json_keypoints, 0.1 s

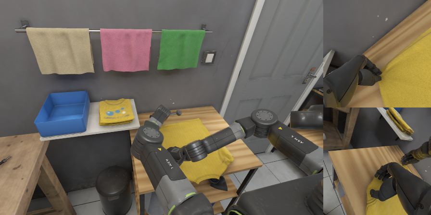R 429 172 25, 0 0 -100, 85 53 0, 41, tips 15 19 125, 21 74 125, 4 74 125, -12 75 122, -28 76 109. L 726 154 16, 1 -1 -100, -100 0 -1, 0, tips 13 -40 125, 22 -51 126, 3 -51 126, -13 -47 122, -27 -49 110. Base. Camera -32 375 731, 78 -24 -58, -25 -97 6
{"right": {"points": [429.5, 172.0, 145.4, 403.7, 156.3, 25.4, 455.1, 188.3, 25.4], "thumb": [14.9, 18.7, 124.6], "index": [21.3, 74.2, 125.2], "middle": [3.9, 74.4, 125.4], "ring": [-12.1, 74.7, 121.6], "little": [-27.5, 76.5, 109.0]}, "left": {"points": [724.9, 154.6, 136.4, 715.9, 153.9, 16.3, 735.9, 153.9, 16.5], "thumb": [13.3, -39.8, 125.2], "index": [21.6, -51.3, 126.0], "middle": [2.5, -51.2, 126.0], "ring": [-12.7, -47.2, 121.9], "little": [-27.2, -48.9, 109.5]}, "base": [0.0, 0.0, 0.000]}

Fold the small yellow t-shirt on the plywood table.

{"right": {"points": [427.4, 169.7, 141.0, 402.8, 154.7, 20.7, 453.7, 187.0, 21.4], "thumb": [14.9, 18.6, 124.7], "middle": [3.9, 74.7, 125.4], "ring": [-12.0, 74.7, 121.6], "little": [-27.4, 76.7, 109.0]}, "left": {"points": [724.6, 154.8, 132.9, 715.1, 154.4, 12.9, 735.1, 154.3, 12.9], "thumb": [18.9, -73.5, 109.3], "index": [18.9, -31.7, 117.0], "middle": [4.5, -41.1, 120.9], "ring": [-12.7, -47.8, 121.8], "little": [-28.0, -49.7, 109.5]}, "base": [0.2, 0.0, 0.000]}
